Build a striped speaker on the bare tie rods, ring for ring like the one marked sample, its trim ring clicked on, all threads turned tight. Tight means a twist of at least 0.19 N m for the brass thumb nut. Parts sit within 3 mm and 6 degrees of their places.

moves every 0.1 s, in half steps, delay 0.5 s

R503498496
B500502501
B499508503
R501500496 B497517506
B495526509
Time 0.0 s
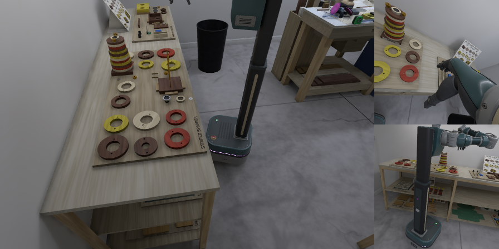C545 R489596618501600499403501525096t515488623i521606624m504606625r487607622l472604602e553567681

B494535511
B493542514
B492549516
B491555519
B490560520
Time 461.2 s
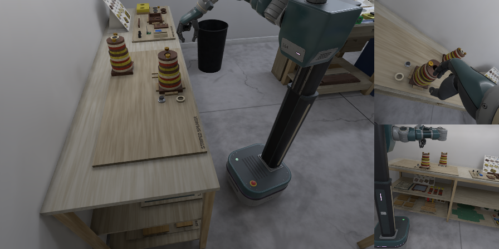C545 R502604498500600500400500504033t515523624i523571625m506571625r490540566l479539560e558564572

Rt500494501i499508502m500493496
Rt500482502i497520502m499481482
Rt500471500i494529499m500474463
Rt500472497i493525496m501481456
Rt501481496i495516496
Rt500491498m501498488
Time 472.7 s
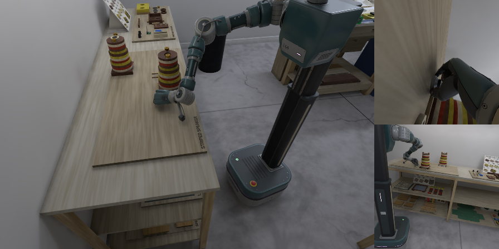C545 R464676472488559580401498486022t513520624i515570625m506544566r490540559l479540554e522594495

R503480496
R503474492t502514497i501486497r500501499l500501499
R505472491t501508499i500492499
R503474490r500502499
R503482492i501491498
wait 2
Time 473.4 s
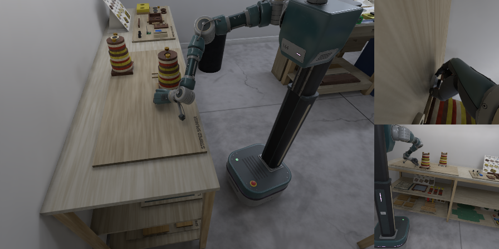C545 R464674471488559580401498486022t514520624i516570625m506545563r490541557l478541552e521593495

hold
R507494483488500498500t499510498
R511488467474500496500
R512482457466500495500e497480522
R512484457465500493500e497480522
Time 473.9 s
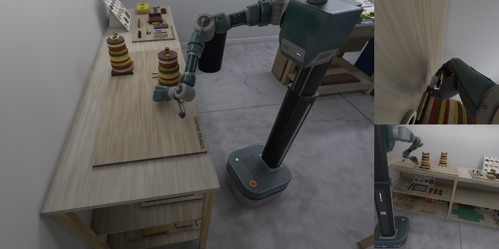C545 R465669470488559580401498486023t514520624i515570625m506545563r490543556l478542551e521590496

R513484455463500492500e498484526
R512484457462500494500e498492524
R512486457464500495500
R512490459464498495500
R511494465464498495500
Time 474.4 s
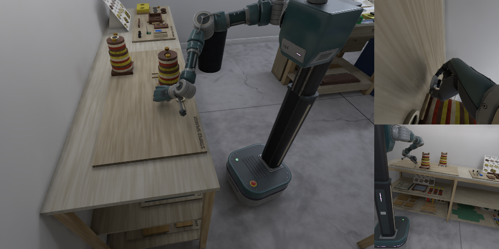C545 R466668464489571570401498487023t513520624i515571625m506545563r490543556l478542551e520588499

R508494475462500494500
R507498483463500492500t501509499
R508500487462500494500t501510498i502490498
R505500491464500495500e508506544
R505500491464500495500t500509499i501491499e510506544
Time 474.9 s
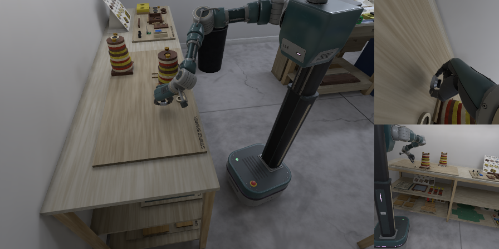C545 R469665451494590543401500486023t513520624i515571625m506545563r490543556l478542551e520585505

R505502491462500494500t501510498i501490498e512512544
R505504491462500494500t501509499
R505504493464500497500t501511498i501489497
R505506491464500497500t501509498i501491498
R505506491462500494500
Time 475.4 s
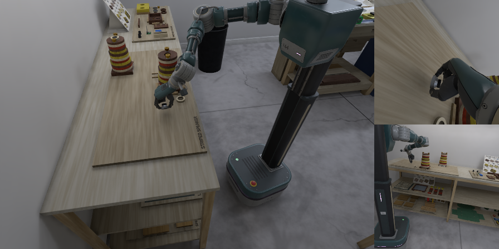C545 R470665445499599511401500487023t513520624i516571625m506545563r490543556l478542551e521587517

R505506491462500494500t501509499
R505506493462500494500
R505508491462498494500
R505508491464500497500t501511498i501491498
R505508491464500497500t501510498
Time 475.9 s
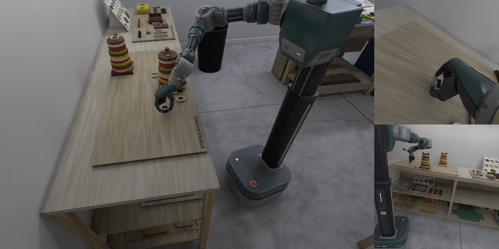C545 R471667442503598478401500487023t513520624i515570625m506545563r490543556l478542551e525591528

R505510493472500496500
R505512495480500497500
R505514497t501509499
R502514498
R502508498
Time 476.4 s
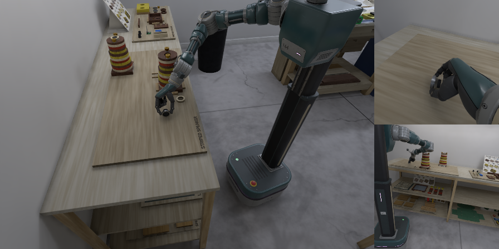C545 R472668439507585447401500486023t513519624i516570625m506545563r490543556l478542551e530599535

hold
hold
Rt501507499i500494499
Rt500502500i500498500
Rt500499500i500501500
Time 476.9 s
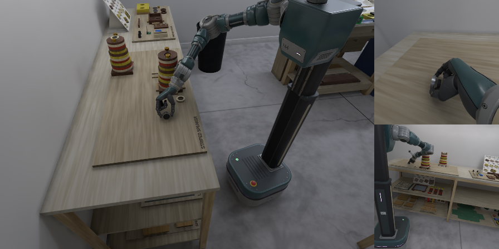C545 R472671437509576435401500487023t513519624i516570625m506545563r490543556l478542551e532604536

Rt500498500
Rt500498500i500502500
Rt500498500i500502500
Rt500495500i500507500m500500502r500499501l500499501
Rt501495500i500508500m500499506r500499502l500500503
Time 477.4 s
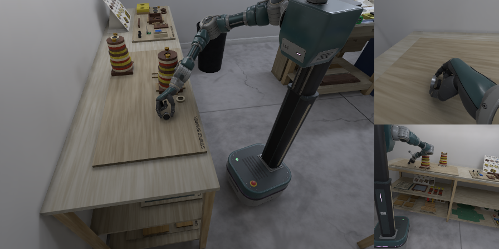C545 R472672437509576435401500487024t513519624i515571625m506545563r490543556l478542551e532605536

Rt502496500m500498507r500498506l500499504
Rm500499507r500499504l501497504
Rm500500506r500497504l501498505
Rr500498503l500500503
Rr500499503l500501503
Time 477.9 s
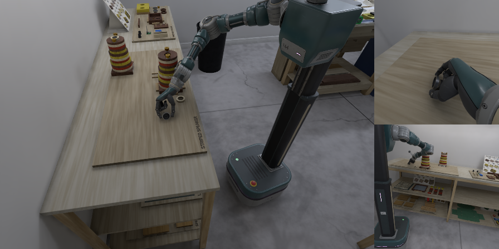C545 R472672438509576435401500487029t513516624i516575625m506545563r490543556l478542551e533605536

Rm500500501r500500502l500500502
Rr500500502
Rr500500502l501499501
Rr500501501
Rr500501501
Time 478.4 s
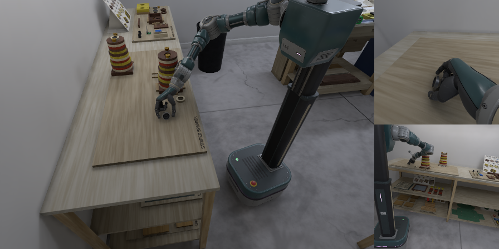C545 R472672437509576435401500487035t514512624i515581625m506543573r490539562l478539558e533605536

R502496498e494490497
R504484499
R504470499502500500500
R503464496512500502500
R503466494524498503500
R504468488532498505500
R504472488536498505500
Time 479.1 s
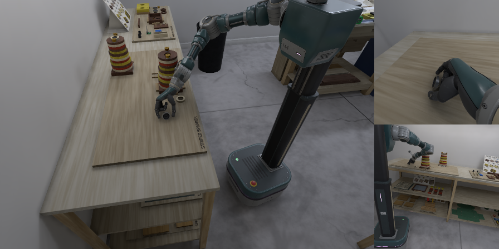C545 R472671437509576435401500487035t515512624i515581625m506543574r490540566l479539560e532604536

R506476487538498506500
R506480487538498506500e478464460
R506486485535498507500e477466452
R504488484535498507500
R504490486536500505500
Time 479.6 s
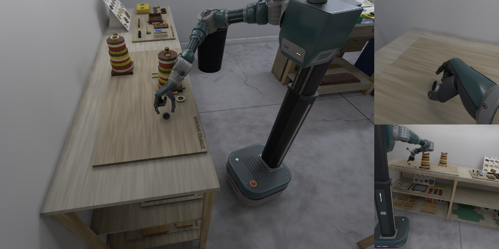C545 R472663436507586449401500486035t515512624i515581625m506543574r490540566l479539560e529596535

R504490486536500505500
R506490485535500507500
R507490483537500508500
R507492483538500506500
R505492482536500505500
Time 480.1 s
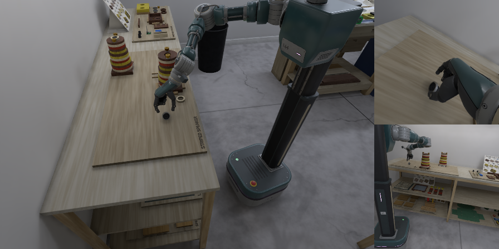C545 R473660434503598479401500484035t515512624i515581625m506543574r490540566l479539560e523588524

R504492484535500507500
R506492485535498507500e499486425
R506492485535498507500
R506492485531500507500
R506494489520500503500
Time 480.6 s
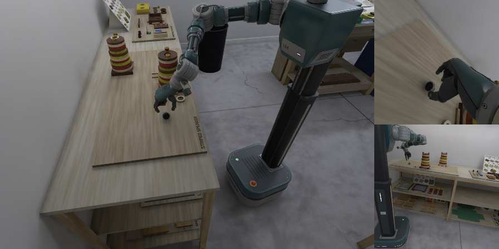C545 R473658432498599512401500484035t515512624i515581625m506543574r490540566l479539560e520583508

R503498496
hold
hold
hold
Rt500498501i500504501m500500505
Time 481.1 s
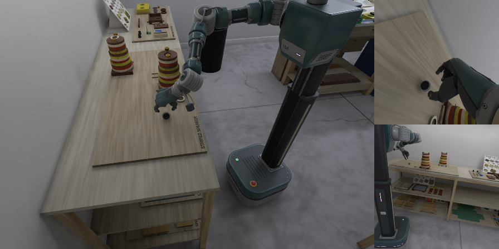C545 R474656429493591541401500483035t515512624i515581625m506543574r490540566l479539560e520580490

Rt500490501i503512501m499505522
Rt500482500i505517500m498527543
Rt501480498i506520498m499552545
Rt501485498i506514498m500556528
Rm502535508
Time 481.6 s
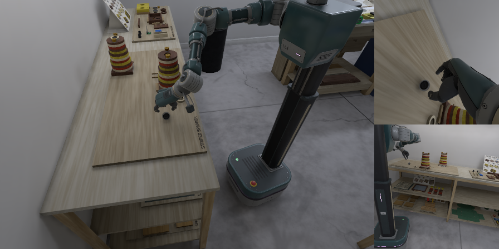C545 R474656429493591542401500483035t515512624i515581625m506543574r490540566l479539560e520580488

Rm502518500
hold
R504500499502500500500t500502501i500497501m501496500
R505506497512500504500t500508501i500492501m500489500
R505512497521498505500t500513501i500489501m500489500
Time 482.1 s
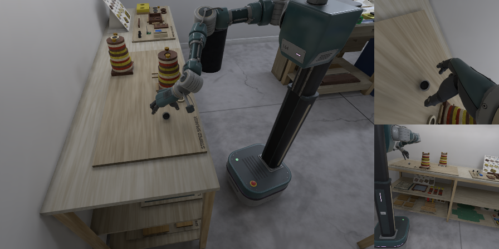C545 R474656429493591542401500483096t515489623i523605624m505596626r490540566l479539560e520580488

R505516495527496506500t500514501i500488500m500488500
R507516495529496506500i500489500m500488500
R507518497529496506500t500504499i500489500m500489500
R506518499529496508500t500502498i500495500m500495500
R504518499527496508500t500507499i500496500m500498500
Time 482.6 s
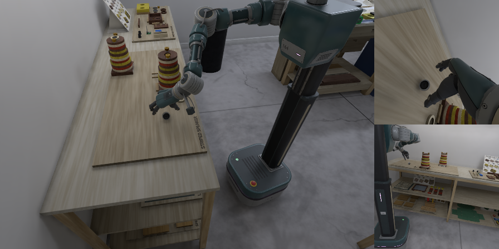C545 R474657429492588546402500483092t515491624i524600626m507597625r490540566l479539560e521581487

R505518497527496506500t500503500m500497499
R505516497527496506500t500515499i499491499m500491498r500501498l500500498e524538461
R507516497527496506500t500503500i500498500m500499500r500501500l500500499e525548465
R506520499521496505500t500512499i500495500m500497500r500500499e522546471
R504520501516498504500t500496500i501503500m500505501r500500501l500500501e521538481
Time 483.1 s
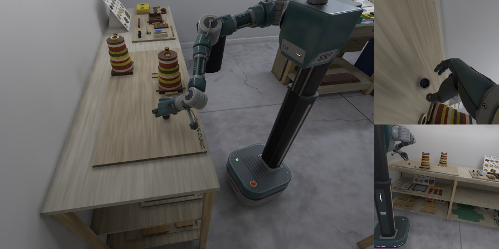C545 R474661429485573567402499479064t515505625i524585626m507583626r490540566l479539560e524585474

R502518502508498503500e514530488
R503518505i500503500r500500501e508524497
R501512504
R502504502
hold
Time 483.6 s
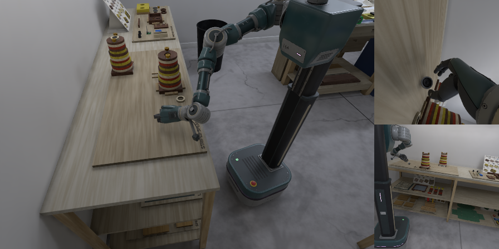C545 R475666429480555581403500475047t515517624i523579625m507579625r490541565l479539559e530595465

hold
R501504508
R497510518e496514512
R495514523e497520520
R497512520e497518518
R498508516
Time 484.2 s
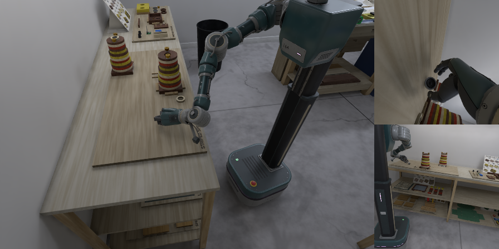C545 R475669430479553582403500475055t515512624i524582625m507582625r490540566l478539560e532599464

R500506512
hold
hold
hold
Rt500507500i500494500m500494500
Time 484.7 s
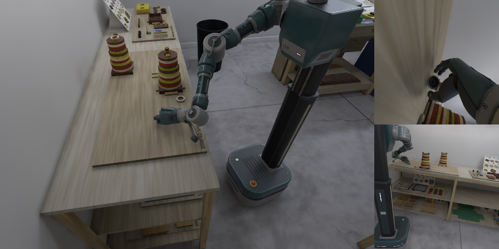C545 R473672435479553582403500475055t515512624i524582625m507582625r490540566l478539560e531602468

Rt500512500i500489500m500489500
Rt500513500i500488500m500488500
Rt500502500i500499500m500499500
Rt500509498i500497499m500497498r500500498l501500498
Rt501517496i499493498m499493497r500500497
Rt502522495i499489498m499490497l501500497
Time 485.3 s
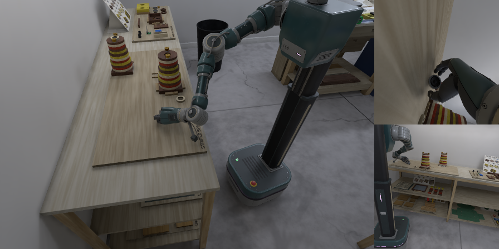C545 R473673436479553582403500475050t515515624i524579625m507579625r490540566l478539560e530603470

Rt502519495r500500497l501500497
Rt501520495i499488498m500489498r500500497
Rm500489497l500500498
Rt501520494r500500497l500500498
Rt501521494l500500498
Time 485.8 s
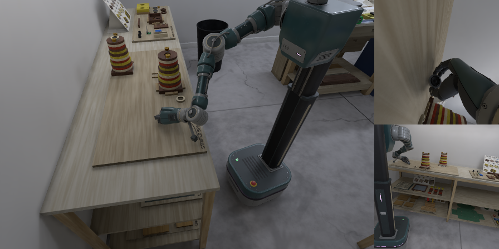C545 R473673436479553582403500475035t515523624i524573625m506573624r490540564l479539558e530603470

hold
Rr500501498l500501498
hold
hold
R502488500r499501498l500501499
R502478502
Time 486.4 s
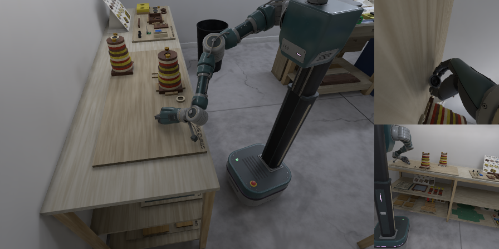C545 R473673436479553582403500475034t515524624i524572625m506572625r490540559l479539554e530603470

R501474504490500499500
R501478508481500495500
R500482512473502494500r500502499l500501499
R500484514467502493500
R500484514465502493500
R500482514465502493500
R500482514465502493500
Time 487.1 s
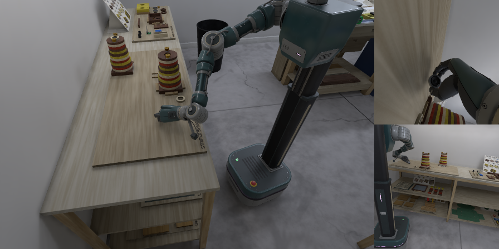C545 R473670436479555580403500475033t515524624i524572625m506572625r490542556l478541551e528600472

R500484514465502493500e490486565
R500486514465502493500e494486566
R500486514465502493500
R500486514465502491500
R500486516467502491500
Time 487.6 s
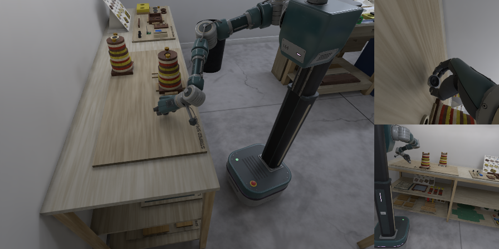C545 R472666439484577561403498476033t515524624i525572625m506572625r490543555l478542550e522595490

R500486516465502493500
R502486514465502493500
R502486514465504493500
R500488514465502493500
R500488514467502493500t503521494i497488497e516500555
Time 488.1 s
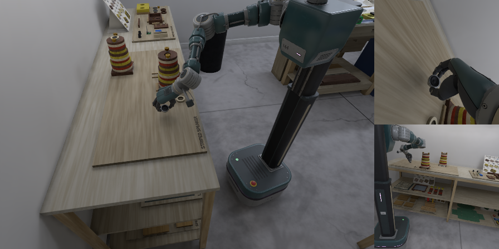C545 R472663442491594533402498479033t515524624i525572625m506572625r490543555l478542550e521593508

R500488514471502494500e515498547
R501492508481502495500
R502498502492500499500
hold
hold
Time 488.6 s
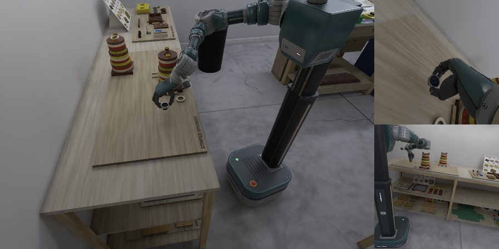C545 R472660445498600502402498482033t515524624i525572625m506572625r490543555l478542550e525594525

R502518498508500501500
R504536499516500500500
R505544497518500501500
R503540494514500502500
R503530496510500501500
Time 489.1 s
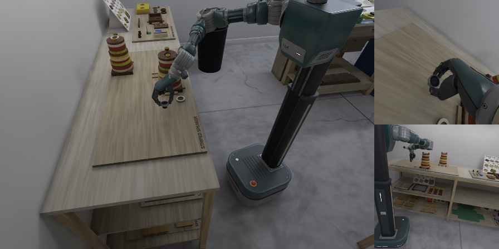C545 R471659446500599487401498483033t515524624i523572625m505572625r490543555l478542550e527594531

R502520498
hold
R504502501
hold
Rt501521495m501491498
